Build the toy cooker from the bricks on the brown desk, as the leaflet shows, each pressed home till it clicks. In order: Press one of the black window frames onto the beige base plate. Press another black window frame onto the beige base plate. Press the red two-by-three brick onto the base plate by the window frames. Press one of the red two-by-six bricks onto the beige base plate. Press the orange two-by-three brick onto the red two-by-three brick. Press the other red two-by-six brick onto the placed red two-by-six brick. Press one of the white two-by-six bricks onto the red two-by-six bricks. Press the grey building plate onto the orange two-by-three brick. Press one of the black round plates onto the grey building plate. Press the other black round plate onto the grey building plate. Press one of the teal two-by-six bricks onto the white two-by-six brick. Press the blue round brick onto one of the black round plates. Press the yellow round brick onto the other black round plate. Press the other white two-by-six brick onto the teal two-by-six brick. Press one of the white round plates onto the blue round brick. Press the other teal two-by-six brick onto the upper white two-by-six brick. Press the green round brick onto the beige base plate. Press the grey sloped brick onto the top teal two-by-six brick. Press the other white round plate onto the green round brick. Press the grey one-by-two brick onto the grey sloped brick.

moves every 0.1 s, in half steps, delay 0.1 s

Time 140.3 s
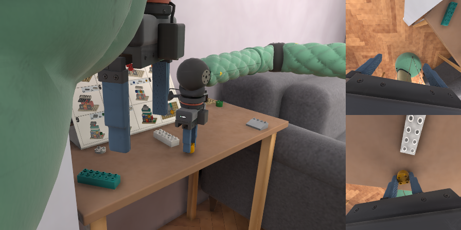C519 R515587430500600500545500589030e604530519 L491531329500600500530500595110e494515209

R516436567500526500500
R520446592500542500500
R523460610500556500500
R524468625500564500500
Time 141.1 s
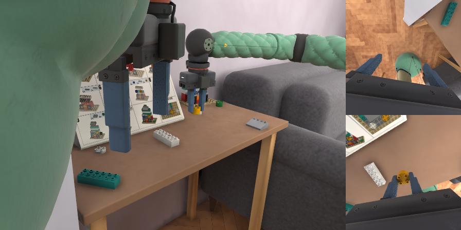C519 R522571469500600499590500543030e633522530 L491531329500600500530500595110e494515209

R526492628503568500500
R526490634501570502500
R528490629500568500500
R529490631500570500500
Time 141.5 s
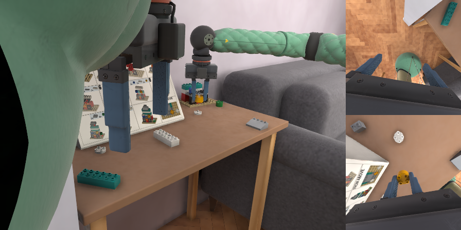C519 R527569497500600500600500493030e648521533 L491531329500600500530500595110e494515209

R527490632502570499500e537494504
R526490634503570500500e531490503
R526490631501568502500
R527490632501566502500
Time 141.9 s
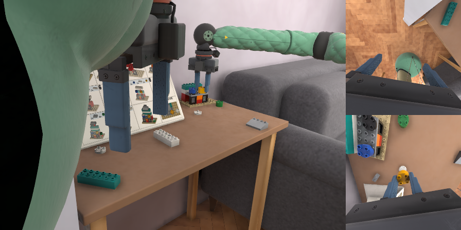C519 R532568525500600500584499445030e658520534 L491531329500600500530500595110e494515209

R525498624500554500500
R523510618502540499500
R518522586503522500500
R511530545503510500500
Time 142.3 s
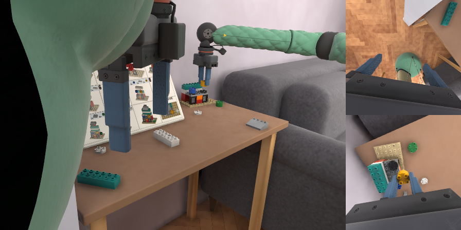C519 R538568551500600499555499417030e663521535 L491531329500600500530500595110e494515209

R504528517
hold
R502502499
hold
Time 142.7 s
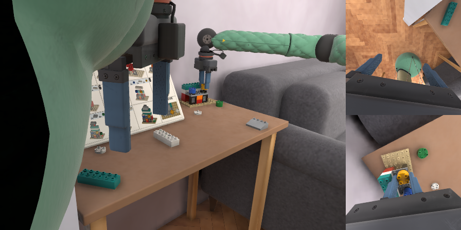C519 R539574558501600500551500414030e663523535 L491531329500600500530500595110e494515209

hold
hold
hold
hold
R502496499
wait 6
R500502500498500501500
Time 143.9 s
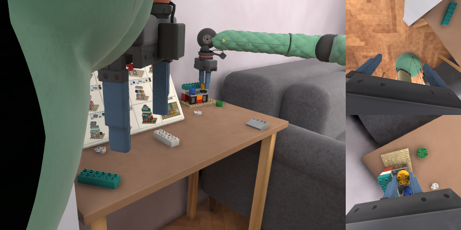C519 R539573557500600500552500414030e663523535 L491531329500600500530500595110e494515209

R497504500
R497506500
R500506500
R503510500
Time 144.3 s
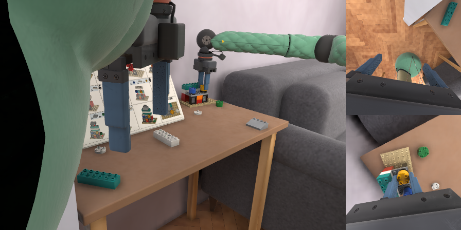C519 R538575557500600500552500414030e662523535 L491531329500600500530500595110e494515209

R504510499
R504514499
R504516499
R504516499
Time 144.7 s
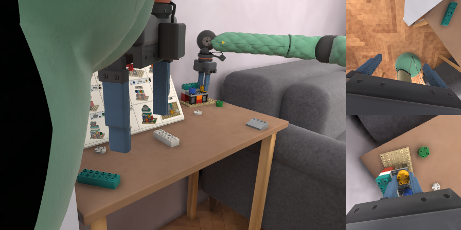C519 R538576557499600500552500414030e663524535 L491531329500600500530500595110e494515209

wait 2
R503506500
R503502500
R503500500
R503498500501500502514
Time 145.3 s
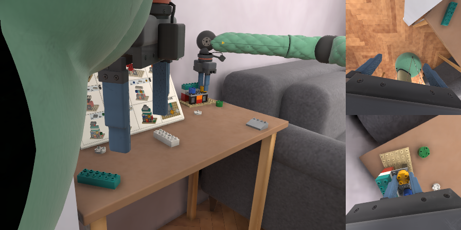C519 R538576557500600500552500414030e662524534 L491531329500600500530500595110e494515209

R503498500501500502509
hold
hold
hold
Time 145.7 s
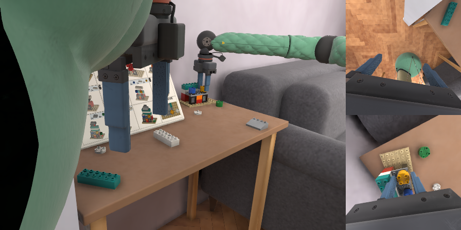C519 R538576558499600500552501414039e663524535 L491531329500600500530500595110e494515209

hold
R502474499
R502452496e490476500
R505442481e493474501
R509452460
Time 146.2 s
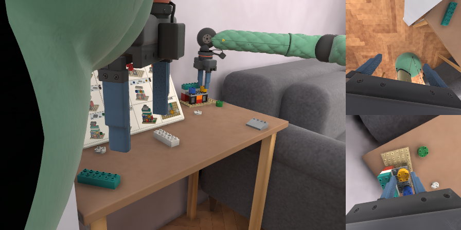C519 R538572557499600500552501414039e663521535 L491531329500600500530500595110e494515209

R512470423500498500500
R516490389499496498540
R513504373499496498540
R506510367497496500540
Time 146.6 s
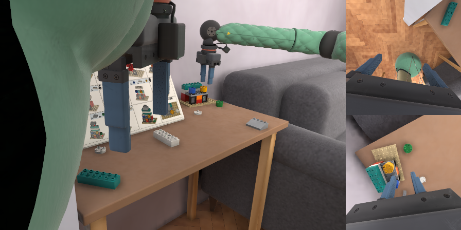C519 R540565542499600501553501415043e666519535 L491531329500600500530500595110e494515209

R490512369498496501540
R474512366498494501527e450504499
R459510366499494498500
R448508375499496498500
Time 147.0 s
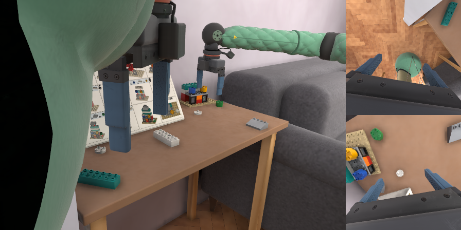C519 R537568514499600500556501417110e662520535 L491531329500600500530500595110e494515209

R435508375499496498500
R431506383498496501500
R425506385498494501500e384504478
R425506388498494501500
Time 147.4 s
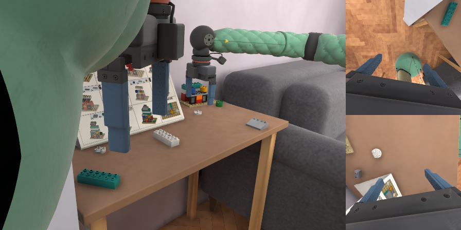C519 R524570489500600500558500419110e643522532 L491531329501600500530500595110e494515209

R423506390500494500500
R422508391
R424510394500496500500
R436514408
